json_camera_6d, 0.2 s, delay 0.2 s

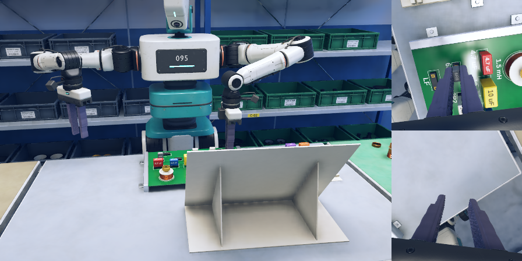R -417 7 1160, 0 92 39, -81 -23 54, 40. L 127 65 1217, 0 92 39, 14 39 -91, 12. Base. Camera 1423, 0 -92 -40
{"right": {"position": [-0.417, 0.007, 1.160], "rotation": [-0.583, 0.319, -0.747, -0.812, -0.229, 0.536], "gripper": 0.040}, "left": {"position": [0.127, 0.065, 1.217], "rotation": [0.990, -0.058, 0.126, 0.138, 0.390, -0.910], "gripper": 0.012}, "base": [0.000, 0.000, 0.000]}

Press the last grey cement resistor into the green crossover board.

{"right": {"position": [-0.417, 0.007, 1.160], "rotation": [-0.583, 0.319, -0.748, -0.813, -0.228, 0.536], "gripper": 0.040}, "left": {"position": [0.128, 0.078, 1.223], "rotation": [0.990, -0.058, 0.126, 0.138, 0.390, -0.910], "gripper": 0.000}, "base": [0.000, 0.000, 0.000]}
